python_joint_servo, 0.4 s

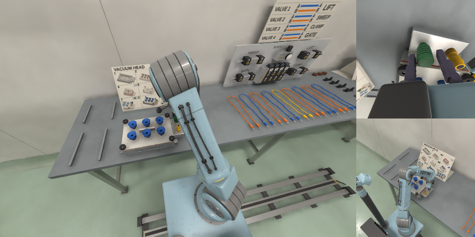R joints -35 33 -33 111 12 51 38, 521 84 72, 0 0 -100, -91 -42 0, 39. Torso joints 499. Base. Camera 17 168 624, 65 -14 -75, -21 -98 0
arm.servo_j([-0.608, 0.572, -0.582, 1.934, 0.213, 0.896, 0.666])
arm.gripper.move(0.039)
torso.move(0.499)
base.move(0.000, 0.000, 0.000)

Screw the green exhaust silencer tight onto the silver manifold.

arm.servo_j([-0.454, 0.505, -0.329, 1.974, 0.038, 0.812, 0.035])
